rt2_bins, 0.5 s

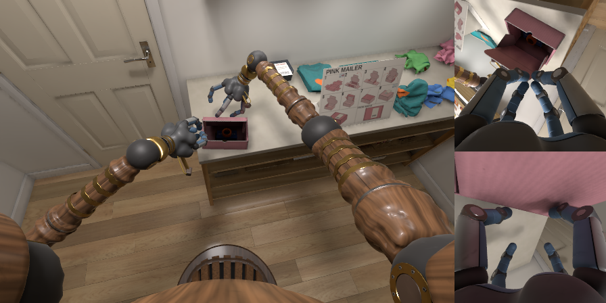R 832 26 920, -7 51 -86, 37 81 46, 106, tips 0 -63 179, 63 0 179, 0 63 179, -63 0 179. L 588 114 1042, 71 -38 -59, -51 31 -80, 15, tips 0 17 178, 16 0 177, 0 -17 177, -15 0 177. Base. Head 0 58. Camera 105 2 1679, 53 0 -85, 0 -100 0

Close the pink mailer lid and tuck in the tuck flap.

0 128 128 128 128 128 128 116 128 128 128 128 128 128 128 128 128 128 128 128 135 66 141 115 111 199 228 128 130 129 131 128 129 128 126 129 124 128 129 128 128 128 128 128
